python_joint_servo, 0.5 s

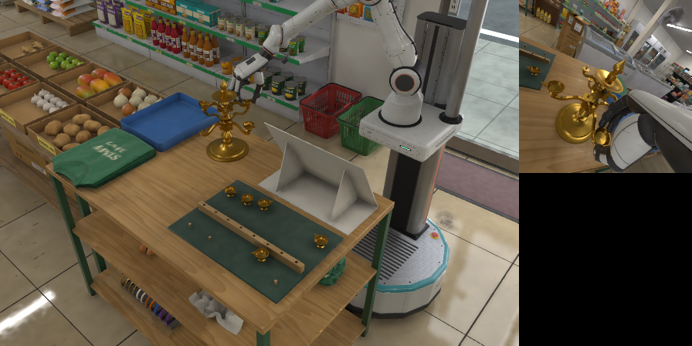R joints 69 23 106 48 37 -95, 392 -532 1007, 7 -1 -100, 88 -47 7, 36, tips 21 38 176, 34 95 178, 9 95 178, -14 60 79, -31 59 72. Torso joints 585. Base. Camera 1700 793 2041, -57 -55 -61, -69 73 -1
arm.servo_j([1.204, 0.403, 1.848, 0.840, 0.643, -1.660])
arm.gripper.move(0.036)
arm.move_thumb(0.021, 0.038, 0.176)
arm.move_index(0.034, 0.095, 0.178)
arm.move_middle(0.009, 0.095, 0.178)
arm.move_ring(-0.014, 0.060, 0.079)
arm.move_little(-0.031, 0.059, 0.072)
torso.move(0.585)
base.move(0.000, 0.000, 0.000)

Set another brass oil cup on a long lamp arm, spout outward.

arm.servo_j([1.204, 0.402, 1.848, 0.840, 0.642, -1.660])
arm.gripper.move(0.038)
arm.move_thumb(0.021, 0.037, 0.176)
arm.move_index(0.034, 0.097, 0.178)
arm.move_middle(0.009, 0.097, 0.178)
arm.move_ring(-0.014, 0.061, 0.079)
arm.move_little(-0.030, 0.059, 0.072)
